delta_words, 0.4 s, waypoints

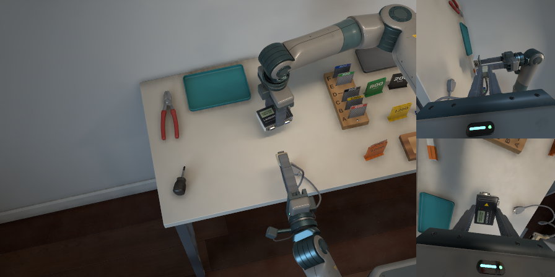R 79 1370 794, 1 100 1, 38 0 -93, 59. L 92 1340 627, -20 2 98, -1 -100 2, 14. Camera 1473, -7 88 46, 100 8 0

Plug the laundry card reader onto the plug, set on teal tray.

R left 7 up 17 near 19 cw 37 close 10 L up 1 close 14
